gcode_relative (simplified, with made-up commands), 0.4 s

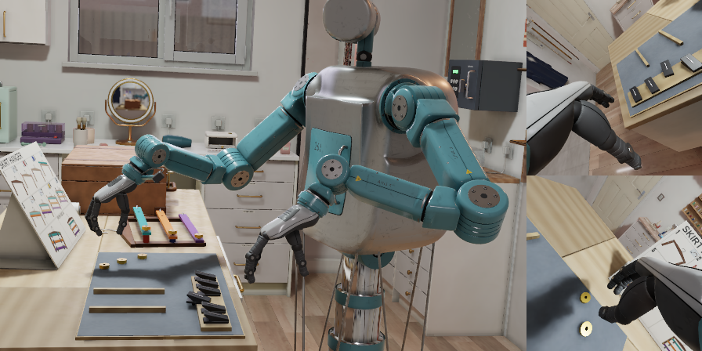R 598 -222 101, 0 -1 -100, 100 -7 0, 35, tips 15 22 125, 24 71 125, 6 72 125. L 380 291 125, 0 0 -100, -100 0 0, 96, tips 15 12 123, 21 -106 124, 4 -106 125. Base. Camera 983 1526 530, -41 -90 -15, -91 41 5

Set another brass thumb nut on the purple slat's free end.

T1 G91 G1 X11.6 Y13.9 Z-29.6 A0.2 B0.3 C-0.7 S34.9
